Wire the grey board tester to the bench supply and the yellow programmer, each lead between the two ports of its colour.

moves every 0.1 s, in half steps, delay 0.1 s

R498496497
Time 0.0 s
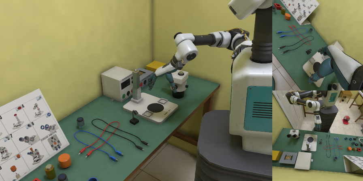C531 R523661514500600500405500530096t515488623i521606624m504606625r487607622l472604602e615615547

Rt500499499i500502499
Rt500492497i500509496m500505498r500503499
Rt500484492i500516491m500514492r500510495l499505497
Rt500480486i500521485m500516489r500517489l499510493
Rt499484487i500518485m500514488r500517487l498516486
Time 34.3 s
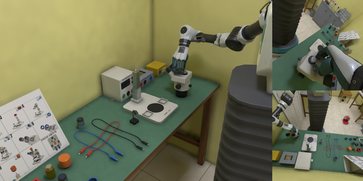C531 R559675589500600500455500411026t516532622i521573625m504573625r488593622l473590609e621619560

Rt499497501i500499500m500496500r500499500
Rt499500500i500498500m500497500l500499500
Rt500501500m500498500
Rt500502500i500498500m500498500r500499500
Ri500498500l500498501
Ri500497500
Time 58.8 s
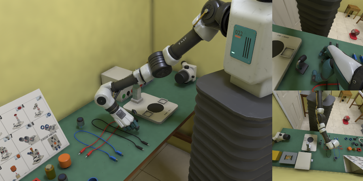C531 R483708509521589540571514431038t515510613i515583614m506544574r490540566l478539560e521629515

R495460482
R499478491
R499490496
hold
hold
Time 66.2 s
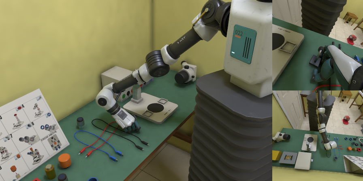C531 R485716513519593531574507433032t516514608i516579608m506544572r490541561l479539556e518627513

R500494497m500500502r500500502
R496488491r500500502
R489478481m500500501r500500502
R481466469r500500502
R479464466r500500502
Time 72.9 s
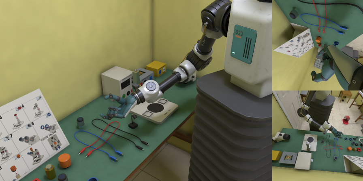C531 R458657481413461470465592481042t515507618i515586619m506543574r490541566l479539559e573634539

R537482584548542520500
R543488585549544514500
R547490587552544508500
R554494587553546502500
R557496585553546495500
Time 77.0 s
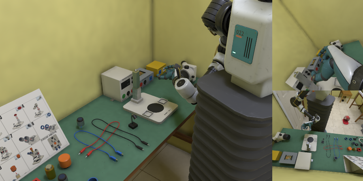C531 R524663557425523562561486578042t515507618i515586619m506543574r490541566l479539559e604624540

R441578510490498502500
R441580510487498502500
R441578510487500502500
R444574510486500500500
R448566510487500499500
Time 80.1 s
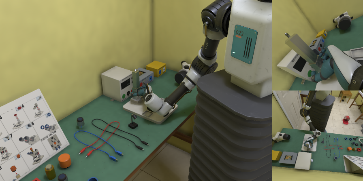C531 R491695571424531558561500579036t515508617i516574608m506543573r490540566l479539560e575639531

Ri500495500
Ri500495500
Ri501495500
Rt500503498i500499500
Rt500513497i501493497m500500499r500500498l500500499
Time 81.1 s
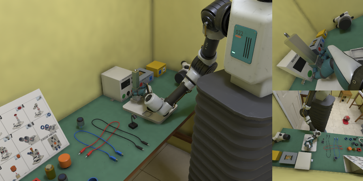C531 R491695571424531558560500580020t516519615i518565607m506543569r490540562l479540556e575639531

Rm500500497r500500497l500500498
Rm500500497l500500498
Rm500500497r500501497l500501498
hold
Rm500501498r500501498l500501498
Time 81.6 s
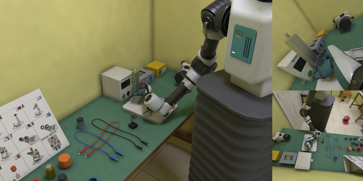C531 R490695571424531558560500580020t515519614i518565607m506544564r490541557l478541552e574640531

hold
hold
Rt504531486i506474482m500501499r500501499l500501499
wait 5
R499496496500498500500
R500496493500496500500
R498496490500492500500
R494496485500486500500
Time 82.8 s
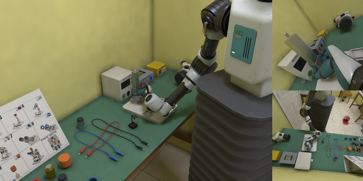C531 R490695571424531557559499581021t516519614i518565607m506545562r490542556l478542551e575639531

R491496477498482501500
R488496472498480501500
R485496469498478501500
R484496467498476501500t502528488i506471481r499501500
R483496465498476501500t502524489i507468479
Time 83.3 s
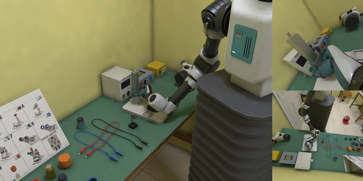C531 R489695568417531546548499588018t517525613i517571608m506545562r490542556l478542551e578638533

R480496465497476500500t502524488i506467481
R479496463496476501500
R475496461497476502500t502519490i507463480
R472498461497476502500
R472498461498476501500t501514493
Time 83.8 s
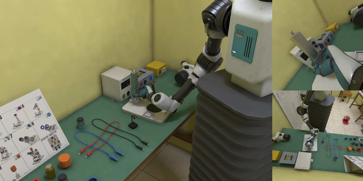C531 R487695563410531530531499595012t518537609i516583607m506545562r489543556l478542551e582636536

R472498461498474501500i508456480
R471498459497474502500t501510495
R471498462496478501500i509453481
R473498465496482501500
R474498470i509451482
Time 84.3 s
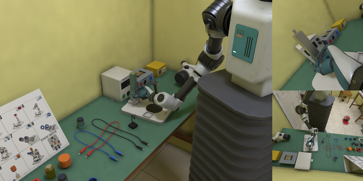C531 R486695559407531518518498598011t518542608i515589605m506545562r489543556l478542551e583634538

hold
hold
R478498476
Rt501506496
hold
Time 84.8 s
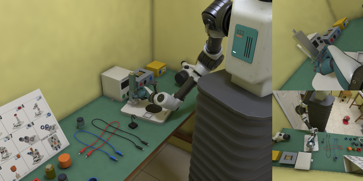C531 R485695558406531516517499599011t518541608i515589605m506545562r489543556l478542551e583634538

R480498475
R476498470498492501500
R473498465
R470498460
R467496457496492501500
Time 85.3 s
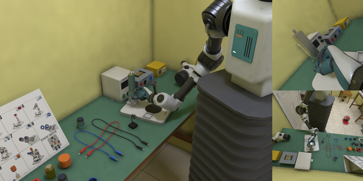C531 R484695556406531515515498599011t519541607i515589605m506545562r489543556l478542551e583635537

R466496455t501506497
R465496454498492501500
R465496454498492501500t501505498
R466496455497490502500
R466496455
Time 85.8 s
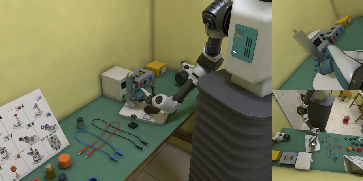C531 R480695551406531512513499599010t519543606i515589605m506545562r489543556l478542551e582636535

R467496457
R468496459498494501500
hold
R476496470
hold
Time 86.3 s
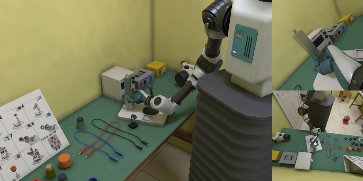C531 R478695548406531511511498599009t519543606i515589605m506545562r489543556l478542551e581638533

hold
R483496480
R487496485497496500500t500503499i503473496
R491496491t500501500i500501500
R496496498t500500499i500505503
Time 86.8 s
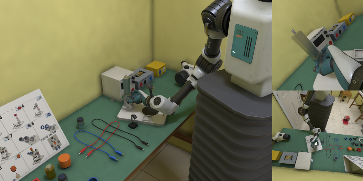C531 R478695547406532510510499600011t518539608i515585606m506545562r489543556l478542551e580638533

R500498507t499498500i499508506
R507498517t498488506i500509513m500500502r500499502l500499501
R511500522t495473511i500500512m500498507r500500504l501497503
R515498521t494468508i500492503m500499506r500500504l500499503
R519496513t497478504i501490499m500499509r500499503l500500504
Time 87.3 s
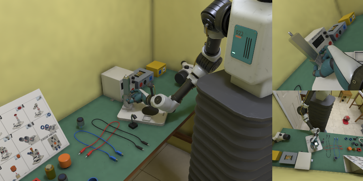C531 R479695551405531508509500600038t514515618i515592620m506543568r490543560l478540553e581635536

R528486502t500494500r501497504l501499505
R540476494t502502499i500498500r501498504l501500503
R553464492r500499503
R563456492i500499500r500500502l500500502
R556458492r500500502l500500501
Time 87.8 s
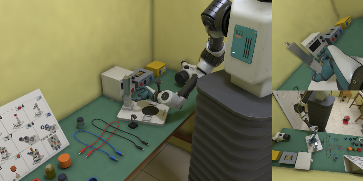C531 R489690551406532508509500600041t515509617i515586618m506543574r490540564l478540558e588631541

R540468494
R521480495l501499501
R509490496
hold
hold
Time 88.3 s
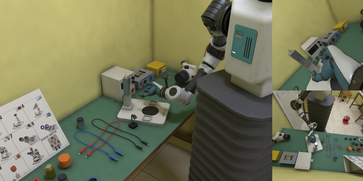C531 R497685550405532508509500600040t515509617i515585618m506543574r490540566l479539560e595624545

hold
R500498497498504501500t501508491i501488490
R499498496494508502500t502511489
R498496490488516504500t502510491i501491492
R498496487482522505500t501507497i501493498
R500498483477526506500t501510500
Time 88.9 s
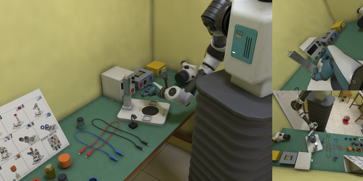C531 R496685550406530514516506598022t516520607i517573608m506543574r490540566l479539560e595627542

R500500483475528506500t501508500i501495500
R500500483472530505500t501506499i501495500
R500500483472530505500t500499499
R500500483473530504500t500499500i500497500
R500500483473528504500t500501500
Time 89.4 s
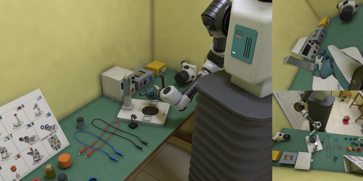C531 R497685547409531528537527589010t517529606i518565608m506543574r490540566l479539560e594631537

R498500484472528505500t500500499i500498500
R498500484473530507500t500505498i501494498m500500498r500501498l500501498
R497500482473530507500t500501500i500498500m499500500r499500500l500500499
R496500481473530507500i500502500m500500501l500500501
R496498481472528505500t500499501i499503501r500500501
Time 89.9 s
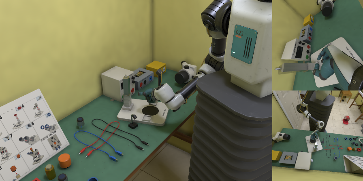C531 R497686544417535543555548568005t517532605i518560607m506543573r490540565l479539558e590636533

R498498480473528507500
R497496478473530507500
R496498476473532507500
R493496473473530504500
R495496472473530504500
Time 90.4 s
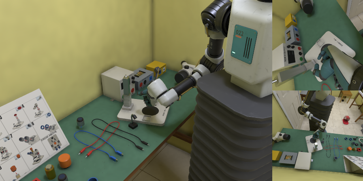C531 R497686539429544555567566534007t517531606i518563608m507543574r490540566l479539560e582638532

R494496470475530506500
R494496467476532504500
R492496464475532503500
R490496461475532503500
R488498459475532503500
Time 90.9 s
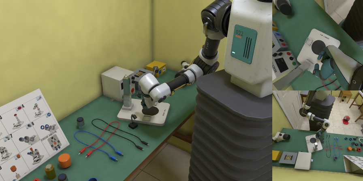C531 R496686531443554561569572500007t517531606i518563608m507543574r490540566l479539560e574639532

R489498456477534502500
R487498453477534502500
R485500452477532502500
R483502451476532500500
R482504449476534500500
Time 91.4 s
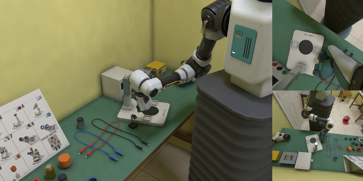C531 R494687521460567563563570466007t517531606i518563608m507543574r490540566l479539560e564640529

R479504449477534499500
R479506449477534499500
R476506448479534498500
R475506451479534498500
R474506452479536498500
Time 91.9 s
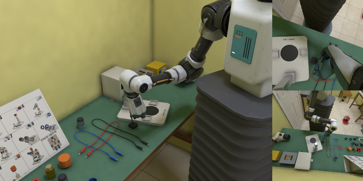C531 R490689509477578559551561439007t517531606i518563608m507543574r490540566l479539560e556641526

R475506454480536497500
R473506455479534495500
R474506457479534495500
R474506460481536494500
R474506460481536494500
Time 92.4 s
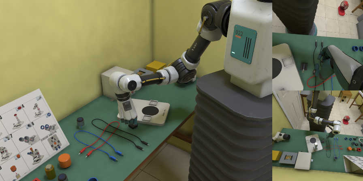C531 R484692496499588547528545415007t517531606i518563608m507543574r490540566l479539560e546640521

R474506460481534494500
R475506461481536494500
R475506461481536494500
R476508463479534495500
R475508461479534495500
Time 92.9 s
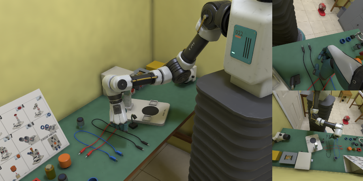C531 R478695486517594529502529404007t517531606i518563608m507543574r490540566l479539560e541639519

R478508462479534495500
R477508460479536495500
R480508465480532497500
R486504476486522498500
hold
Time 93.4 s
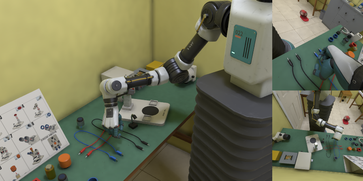C531 R473697477527596508477514404007t517531606i518563608m507543574r490540566l479539560e539639518

R500498497
hold
hold
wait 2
R506498501
hold
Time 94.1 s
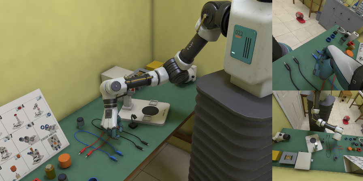C531 R472698476527596504473512404007t517531606i518563608m507543574r490540566l479539560e539639518

hold
hold
R491502484492512499500
R481506469483526497500
R475510461480534497500
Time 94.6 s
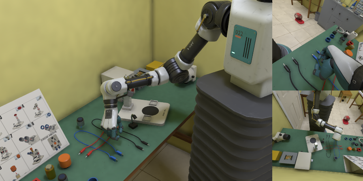C531 R471699473529596497465507406007t517531606i518563608m507543574r490540566l479539560e539639518

R475510464480534497500
R477508467480534497500
R479506471482530498500
R485504479486522500500
R491502487490514500500
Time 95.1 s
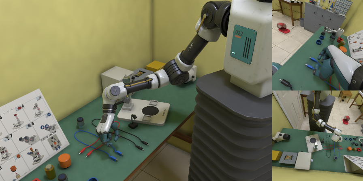C531 R465701464527593474442494419007t517531606i518563608m507543574r490540566l479539560e539640516

R497500492
hold
hold
hold
R505506497
R508518494
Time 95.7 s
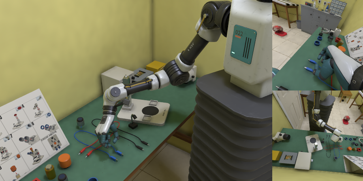C531 R464702463527592471440493420007t517531606i518563608m507543574r490540566l479539560e539640515

R514534488
R515540487
R517540486
R514532488
R511520495502500499500
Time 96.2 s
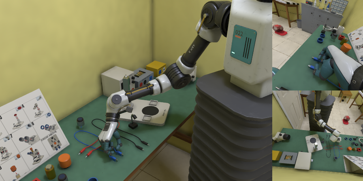C531 R468712460527592471440493420007t517531606i518563608m507543574r490540566l479539560e541643510

R511510505503500498500
R512504511
R515504514
R516504516t500498502
R516506516503500498500t499498503
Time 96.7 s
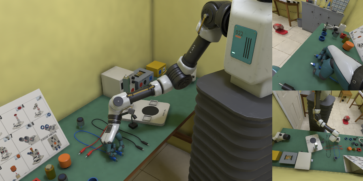C531 R470713462528592473440494420005t518533605i518563608m507543574r490540566l479539560e542643511

R513508515511500492500
R512510511520500486500t498496503
R510510508520500486500t498496504
R509506509516500488500t499499501
R511504512513500491500t500501499
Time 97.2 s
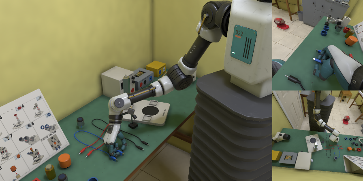C531 R473716466535592483440509420008t517530608i518563608m507543574r490540566l479539560e542643510

R511504512
R507504507495500503500t501501499
R505504504484500512500
R504504502482500513500
R504502502487500509500
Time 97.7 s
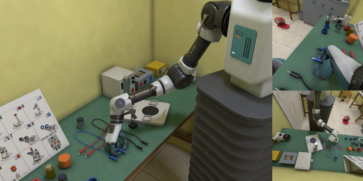C531 R474717468534592481440505420007t518531607i518563608m507543574r490540566l479539560e543643512

R503502500493500505500
hold
hold
R503494498500500500500m499501501
R503486498
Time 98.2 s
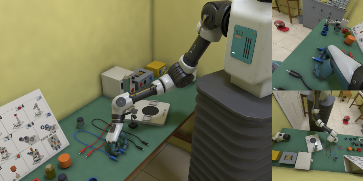C531 R474717468531592477440500420007t518531607i518563608m506543574r490540566l479539560e544643514

R503476498
R499470496
R490474485500494500500
R482484474500490500500
R482496471500490500500
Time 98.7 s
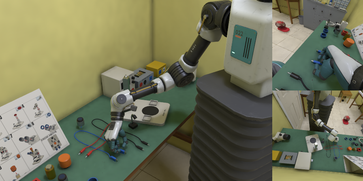C531 R473712467531592477442500419008t518531607i518563608m506544574r490540566l479539560e545642515

R491508480502494499500
R503508493503496498500
R509504506508500494500
R514506512515500490500
R512506514519500489500t499499501
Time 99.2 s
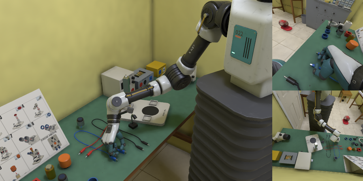C531 R472713464535592482445505417006t518533605i518563608m506544574r490540566l479539560e540643510

R512506514521500488500t499498502
R512508514520500486500t498496502
R513510515516500488500t498495503
R516512516511500492500
R515512514507500495500t498497503
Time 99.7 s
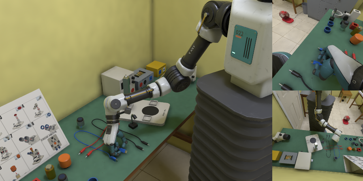C531 R475715469544590497447523419009t517530607i518563608m506544574r490540566l479539560e539643506

R512504514t500501500
R512500514493500505500
R512504514484500512500t501502499i500499500
R509506509477500516500m500499500
R506504505475500517500
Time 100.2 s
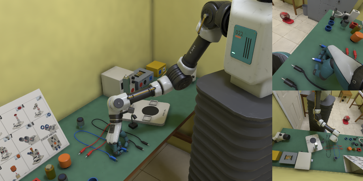C531 R477717471539591489446513417008t517531607i518563608m506544574r490540566l479539560e543643512

R505504504480500514500m501500500
R502504503487500509500
R503502500493502505500
R503502500
Ri500499500
